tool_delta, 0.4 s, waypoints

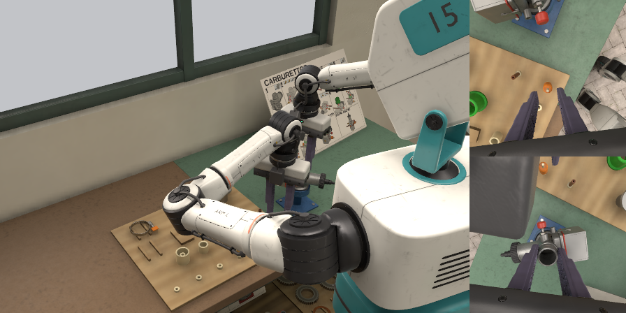R 188 772 1125, 0 100 0, -80 0 60, 34. L 118 819 973, 0 100 0, 91 0 -41, 34. Base. Camera 914, 0 55 83, 100 -1 0

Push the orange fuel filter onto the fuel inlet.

R499500500499500500466 L502500535500500500500 B500500500
